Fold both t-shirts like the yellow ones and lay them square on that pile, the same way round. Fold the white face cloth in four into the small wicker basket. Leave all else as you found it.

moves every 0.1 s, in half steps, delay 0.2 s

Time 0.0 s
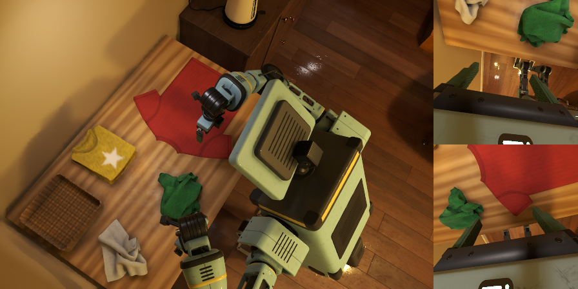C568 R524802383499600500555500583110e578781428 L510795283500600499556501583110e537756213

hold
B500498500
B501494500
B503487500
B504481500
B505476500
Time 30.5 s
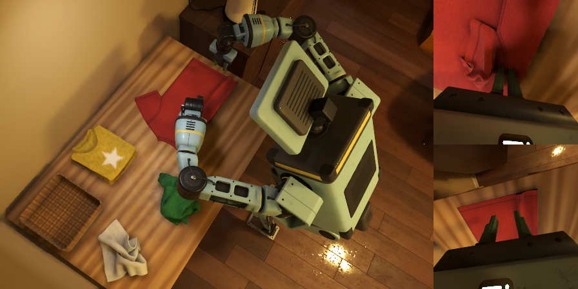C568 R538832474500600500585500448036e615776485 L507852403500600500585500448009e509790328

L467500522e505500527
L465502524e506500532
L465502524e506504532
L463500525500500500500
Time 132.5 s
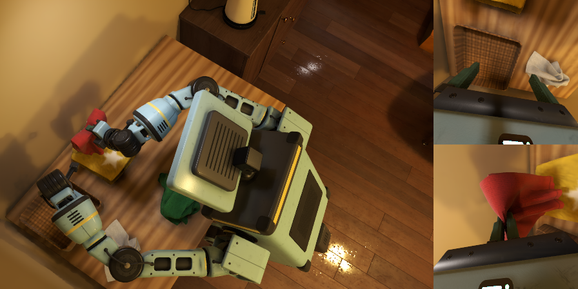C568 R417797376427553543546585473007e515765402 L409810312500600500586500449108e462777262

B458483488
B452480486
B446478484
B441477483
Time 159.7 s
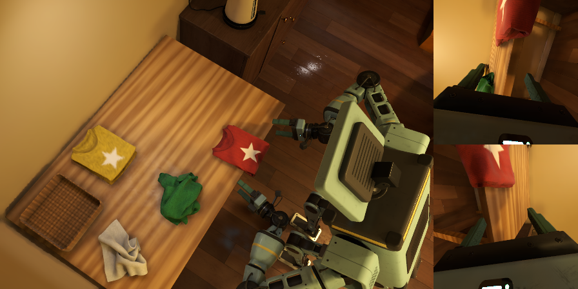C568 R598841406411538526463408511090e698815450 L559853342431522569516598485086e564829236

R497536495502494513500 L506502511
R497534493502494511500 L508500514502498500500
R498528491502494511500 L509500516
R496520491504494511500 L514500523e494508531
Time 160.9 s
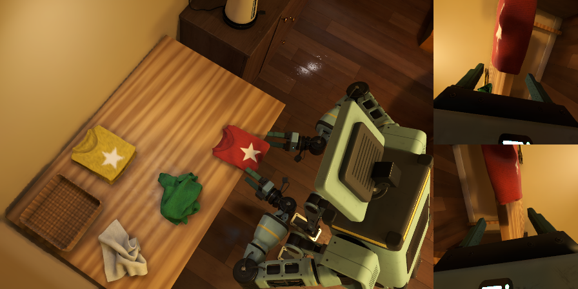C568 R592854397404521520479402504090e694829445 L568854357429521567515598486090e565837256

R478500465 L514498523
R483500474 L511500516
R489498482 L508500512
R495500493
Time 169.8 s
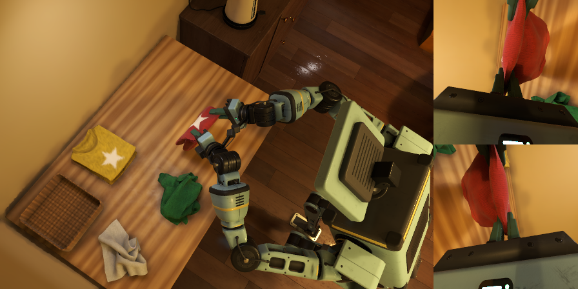C568 R524792394420555525452417529008e634785413 L508793374453554569541583463008e554798271

hold
hold
hold
hold
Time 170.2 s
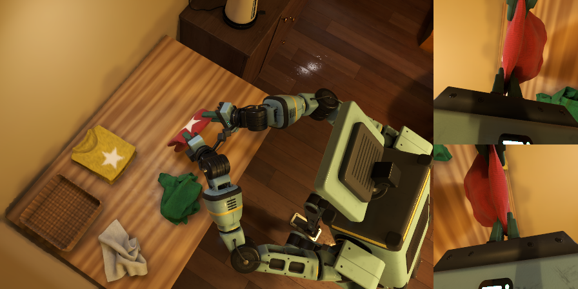C568 R518792391421555527453417529008e630784406 L501792371454554570541583462008e554798270

hold
hold
hold
B502500500
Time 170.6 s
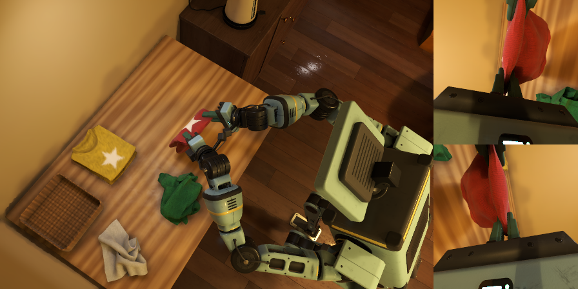C568 R518792391421555527453417529008e630784406 L501792371454554570541583462008e554798270

B509501502
B518502505
L494504501498500500500 B529504508
B539505510
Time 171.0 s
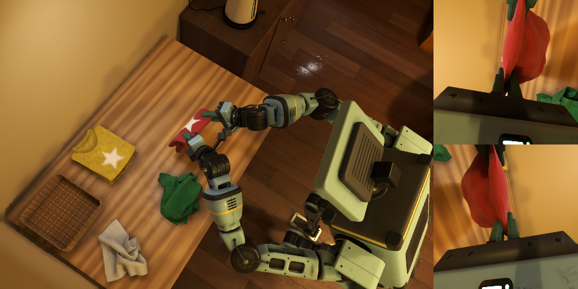C568 R518791391420554527453417529008e629784407 L501792371454554570540583462008e553798271

B547506511
L498502502 B553507513
B559508515
B564509516
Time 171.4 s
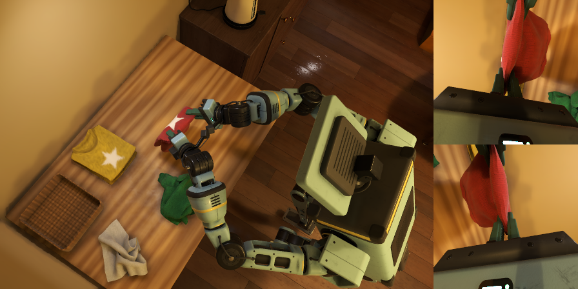C568 R501792393420554524452417528008e611784411 L484792372452555568541583463008e540798274

B566509517
B567509517
B566509517
B564509516
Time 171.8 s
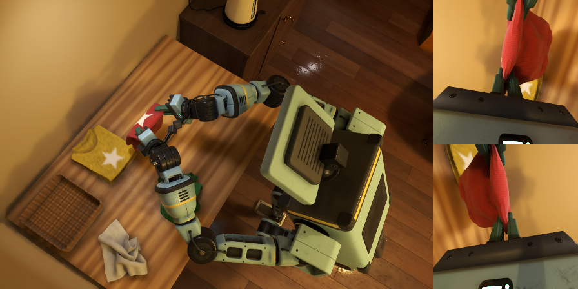C568 R471792395419555521451417526008e581784419 L455792374449555566543583465008e516798278

B562509515
B557508514
B549506513
B541505511
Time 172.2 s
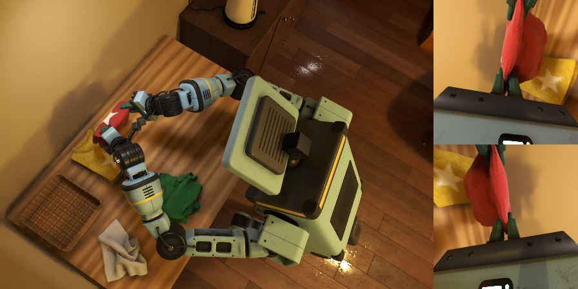C568 R441792396418555517449417523008e549784424 L426792373445555563545583467008e491798280

B533504509
B523503506
B514502503
hold
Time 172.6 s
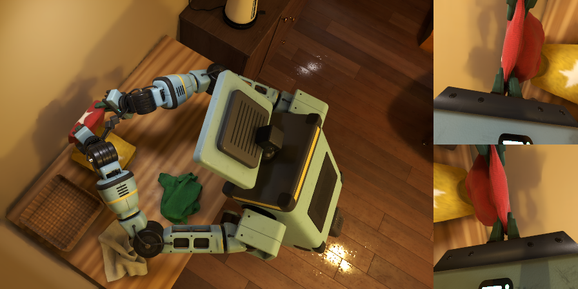C568 R420792395417555514449417521008e528784427 L406792372443555562546583469008e475798282

hold
hold
hold
hold
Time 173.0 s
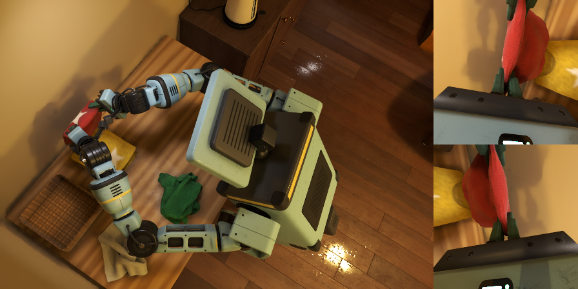C568 R417792395417555513449417521008e524784428 L403792372443555561546583469008e472798282

hold
hold
hold
hold
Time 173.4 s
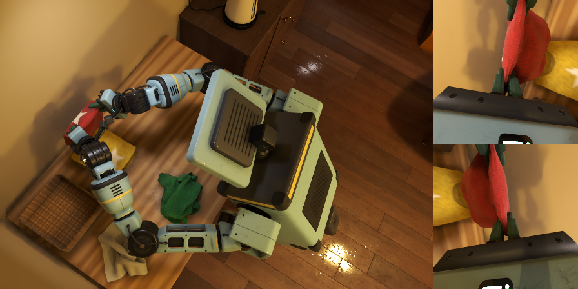C568 R417792395417555513449417521008e524784428 L403792372443555561546583469008e472798282

hold
hold
hold
hold
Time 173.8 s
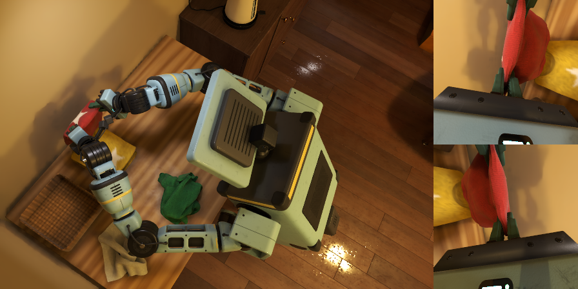C568 R417792395417555513449417521008e524784428 L403792372443555561546583469008e472798282

hold
hold
hold
Le502490492
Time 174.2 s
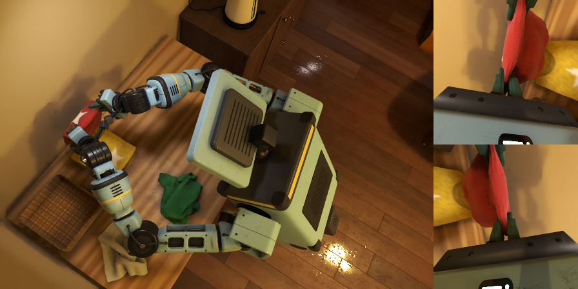C568 R417792395417555513449417521008e524784428 L403792372443555561546583469008e472798282

Le500472488
L500498500e504462480
Le503462486
Le505460485
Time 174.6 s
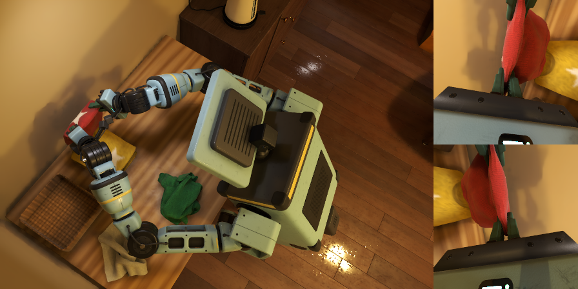C568 R417792395417555513449417521008e524784428 L403792372443555561546583469008e472795280

L502500500e504462489
Le506462489
Re500494500 Le508464491
Le507464493
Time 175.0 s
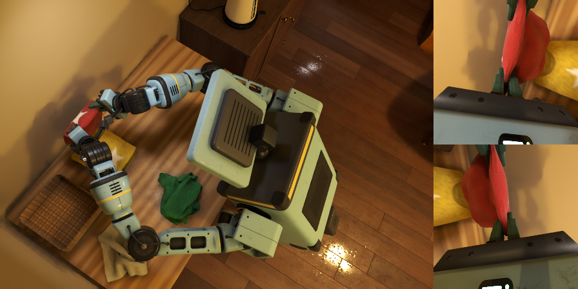C568 R417792395417555513449417521008e524785428 L403792372443555561546583469008e473787277

L500504500498500500500
hold
hold
hold
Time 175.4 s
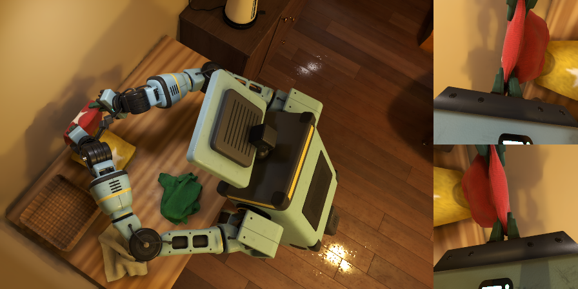C568 R417791395417554513449417521008e524783428 L403792372443554561546583469008e474780276

hold
hold
hold
R491506494 L491506494
R484514489 L484514489
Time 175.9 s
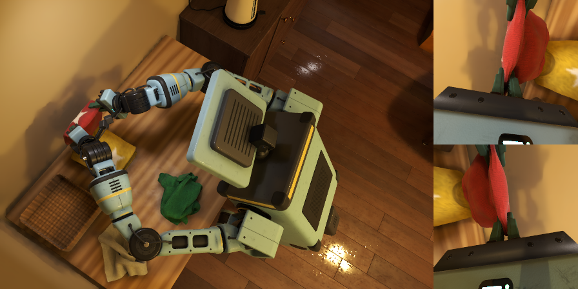C568 R417792395417555513449417521008e524784428 L403792372443555561546583469008e474780276

R482518486 L482518486
R484516489 L486518487
R490516490 L490516490
R492518490 L492516490
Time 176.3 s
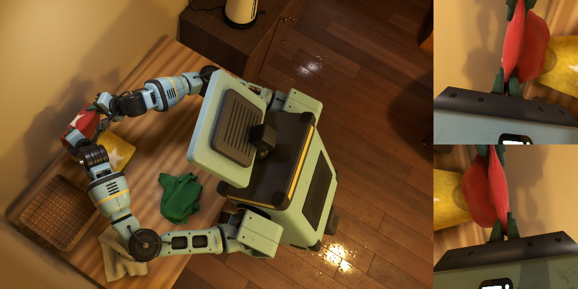C568 R413795393417555513448417521008e523785425 L400795370443555561546583469008e474782276

R495518493 L493516493
R497518495 L497518495
R500516498 L501518496
R505518497 L505518497
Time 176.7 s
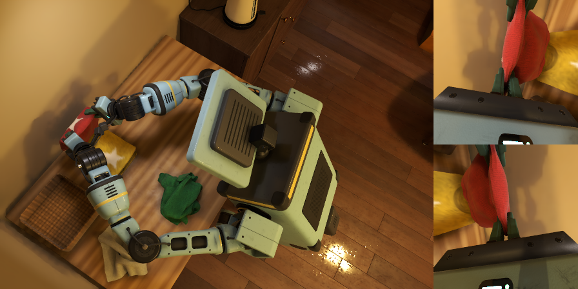C568 R412798391417555513449417521008e522786422 L398799368443555561546583469008e473784274

R509518496 L509518496e502502488
R511520494 L511520494e503502484
R514520492 L514518492e503504482
R516522493502500500500 L516520491500500502500e504508478
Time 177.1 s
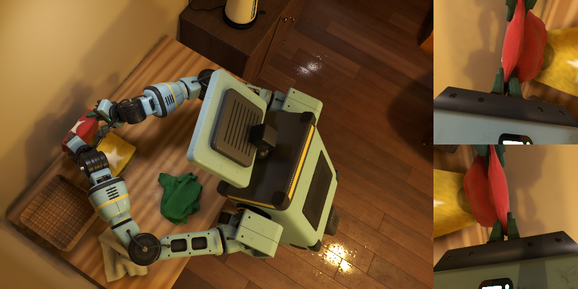C568 R413802390417554513449417521008e522788423 L400803367443555561546583469008e474786273

R518518489 L518518489
R523522486 L523522486502500500500
R525522486500500502500 L525520486502500502500
R525522486502500502500 L525522486
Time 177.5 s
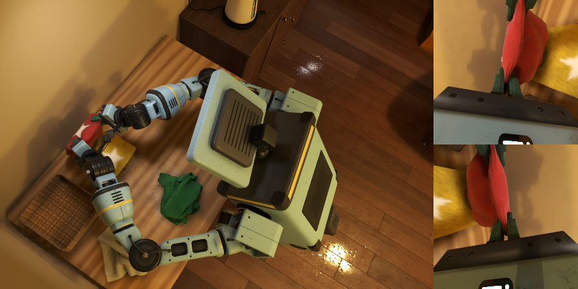C568 R417807388417554514449416520008e523791426 L403807365442554561545584469008e474787268

R525524486502500502500 L525524486502500502500
R523524486502500502500 L523524486
R523524488502500502500 L523522486502502502500
R523526488502500502500 L523524488501502504500
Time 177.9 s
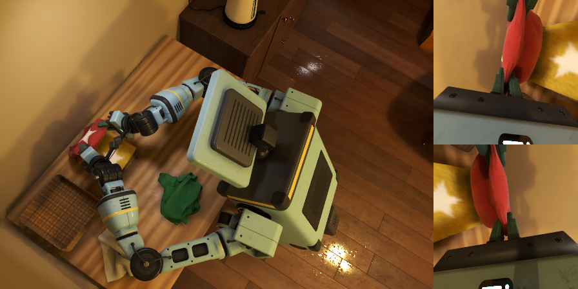C568 R422812385416552514451415520008e524795429 L409812362441552562544585470008e476790262

R521528488502500502500 L521526488501500504500
R521528488503500505500 L520526490502500502500
R521526488 L520526490502500502500
R520528490501500504500 L520526490503500505500
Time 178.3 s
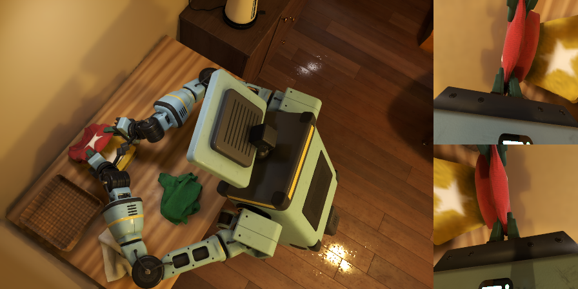C568 R427817382415550515453414519008e524798431 L413817359440550562541586471008e477793256

R518526489503500505500 L518526489503500505500
R516526489503500505500 L518526491503500505500e510516481
R516526489 L516526491501500504500e510514481
R516526491501500504500 L516528491501500504500e509518483
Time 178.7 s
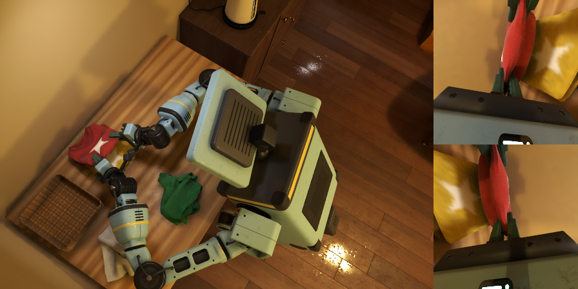C568 R431823380413546516456412517008e525803433 L418823357438546564539588473008e479798252

R516528493503500505500 L516526491501500504500e509518483
R514526492503500505500 L516524493503500505500
R514524492503500505500 L514524492
R512524492501500504500 L512524492502500502500
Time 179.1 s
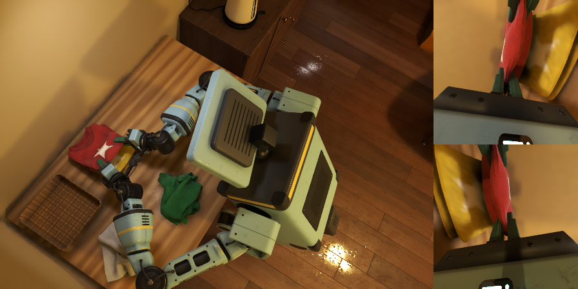C568 R434829377411543516459410515008e526806433 L421829355437543564535590474008e481801248

R511522494501500504500 L511522494503500505500
R509520494 L511520496503500505500
R507518495502500502500 L509518496501500504500
R507518495503500505500 L507518497
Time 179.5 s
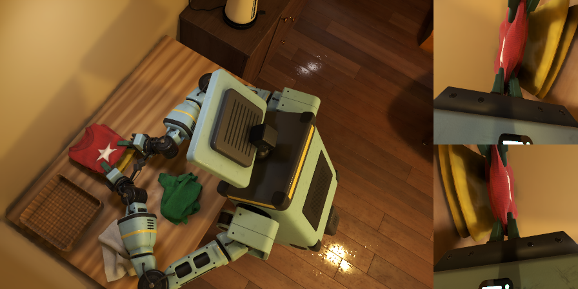C568 R437834376410540517462409514008e526810433 L424834354435540565533591476008e483806246

R507516495 L505518497502500502500
R505516497502500502500 L505514497
R502514498502500502500 L504514499502500502500
R502512498 L502512498501500504500
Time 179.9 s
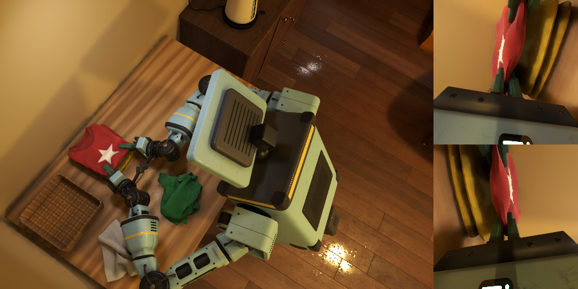C568 R438837375409538518464408513008e527813432 L425838353435538565531592477008e484809245

hold
R500502498
L500500500
hold
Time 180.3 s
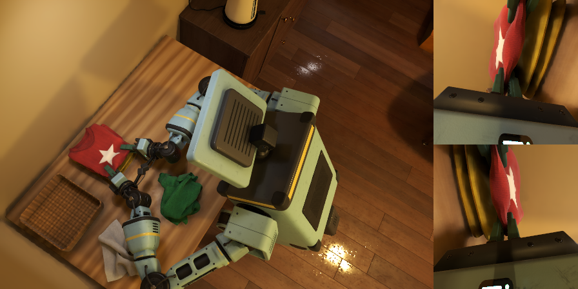C568 R439839375409537518465407512008e527814432 L426839352434537566529593478008e485812244

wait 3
R500500500500500502500
hold
hold
L500500498
hold
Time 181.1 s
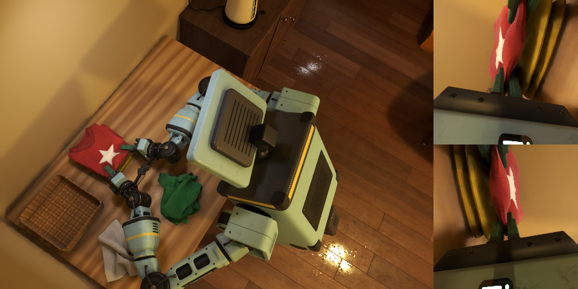C568 R439839374409536518465407512008e527815432 L426839352434537566529593478008e485812244

L502502498
R502502500
R504502499 L504502499
R505502497 L505502497
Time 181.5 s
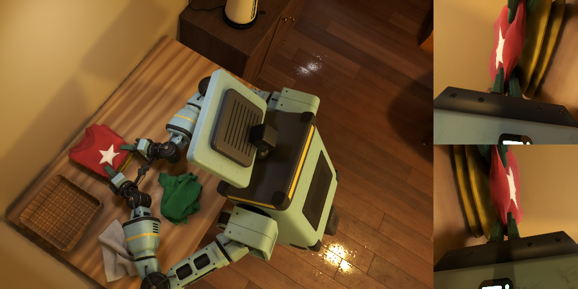C568 R439839374409536518465407512008e527815432 L426840352434537566529593478008e485812244

R503502496500500500514 L503502496500500500505
hold
R502506498 L500500502500500498508
R500504498500500498494 L500496502
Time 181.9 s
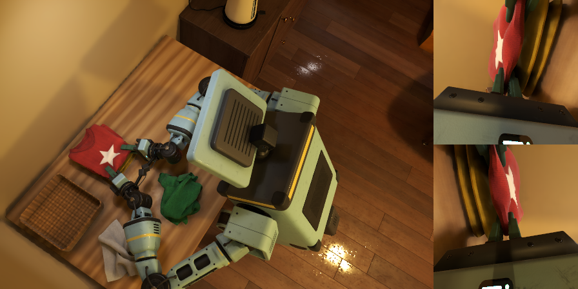C568 R439839374408536518466407512018e527815432 L426840352434536565529593478008e485812243

R500500498 L498494502500500500505
R498494500498500498506 L498494502
R498492502498500498513 L498494502500500500507
R498494502500500500500 L498492502
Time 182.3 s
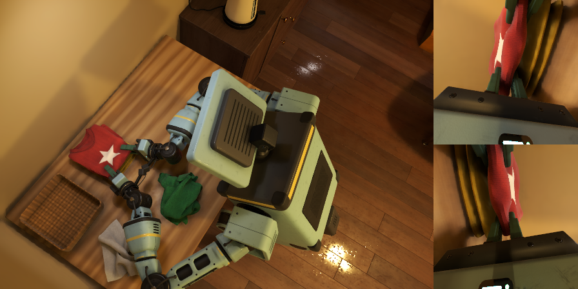C568 R439839374409536518466407512015e527815432 L426839352434537566530593478022e485812244

R498496502500500500506e498490502 L498494502500500500506
R496492501 L497492504
R498496502 L498494502
hold
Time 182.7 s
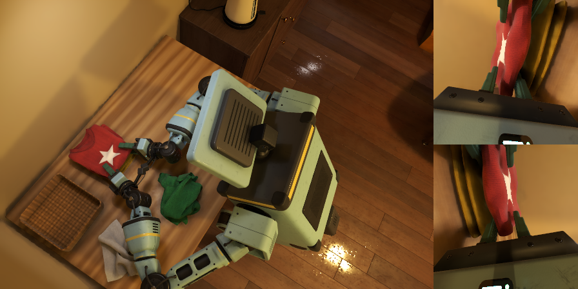C568 R439837374409537518465407512034e526813432 L426838352434537566530593478035e485811244

R505498497 L505500497
R514500492 L514500492
R521500488 L521500488
R523500488 L523500486
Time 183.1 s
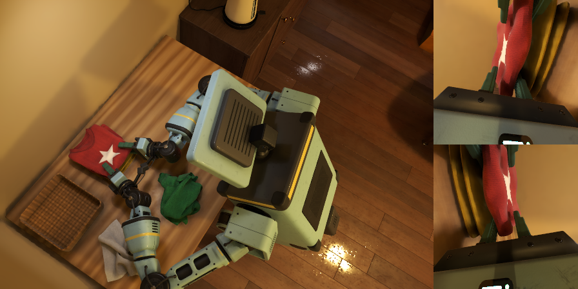C568 R439837374409537518465407512034e526812432 L426837352434537566530593478035e485811244

R523500486 L523500488
R521500488 L520500490
R518500489 L518500489e509492487
R516500489 L516500489
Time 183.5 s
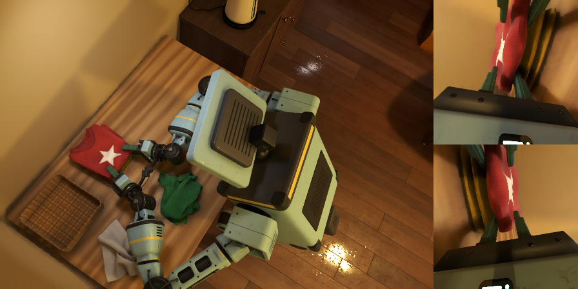C568 R443837372409537518465407512034e526813432 L431837350434537566530593478035e487811240

R516502491 L516498491
R516502493 L516502493
R513498494 L512500492
R509498494 L511500494
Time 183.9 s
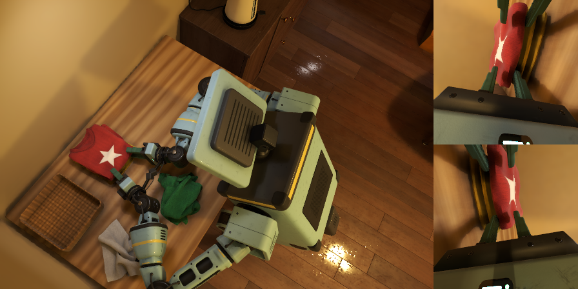C568 R447837369409537518465407513034e526814431 L435837347434537566530593478035e489810238

R507500493 L509498496
R507500495 L507500497
R507496497 L505496497
R504490499 L503490496
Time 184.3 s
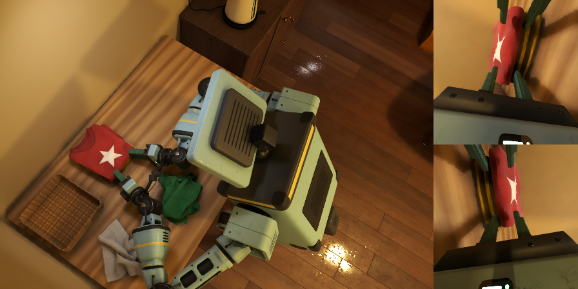C568 R449837368409537518465407513034e526814431 L437837346434537566530593478035e490810236

R502480498 L502480498
R502470498 L502470498
R502458498e494472501 L502458498
R502448498e494466501 L502448498
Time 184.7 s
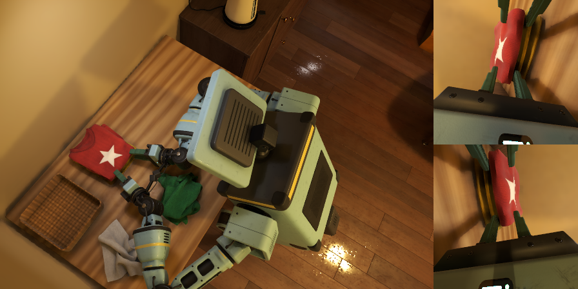C568 R451834367409537518465407513034e526813431 L438835345434537566530593478035e490809235

R502440498e494464499 L504442499
R502436500 L502436498
R500434500 L500434500
R500430500 L500428500
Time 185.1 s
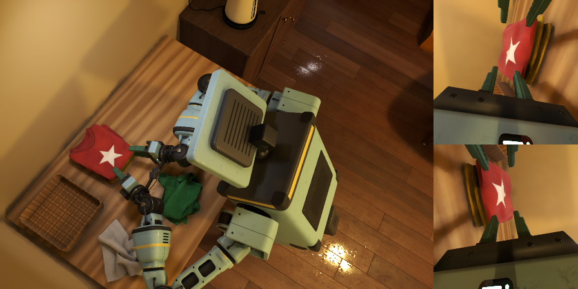C568 R451824367409537518465407513034e525807431 L438824345434537566530593478035e490804234

R500444498 L500444500
R500474498 L500474500
hold
hold
